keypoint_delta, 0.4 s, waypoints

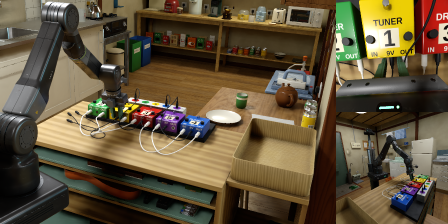R -199 670 1605, 9 97 24, 93 0 -37, 25. Base. Camera 720, 2 37 93, 100 -5 0

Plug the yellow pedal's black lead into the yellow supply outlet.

R480463494492497505497496519 B500500500
